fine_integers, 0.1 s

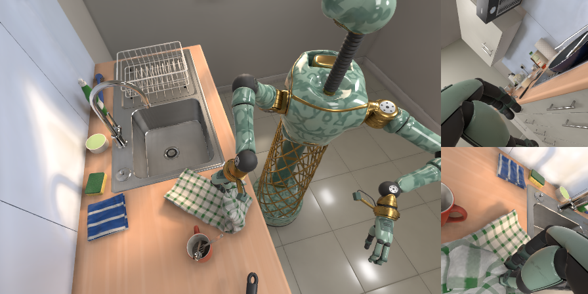R 418 -286 1099, 2 22 -97, -10 -97 -22, 0, tips 12 32 105, 18 42 105, 6 44 105. L 494 179 1011, 57 -10 -82, -82 7 -57, 40, tips 13 -13 105, 18 -66 105, 4 -66 105. Camera 691 -212 1771, -54 -16 -83, -22 98 -4
41772,-28562,109911,-29109,1498,-105,0,1197,3203,10499,1847,4183,10545,573,4417,10492,49369,17935,101085,-18003,19944,-6736,3991,1282,-1307,10470,1795,-6560,10540,355,-6554,10516

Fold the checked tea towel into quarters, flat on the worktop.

41371,-29866,109077,-29063,1581,-185,0,1720,6520,8701,1486,1995,9348,434,3509,10035,49395,17897,101077,-18007,19940,-6736,4009,1295,-1280,10471,1791,-6567,10537,359,-6561,10512
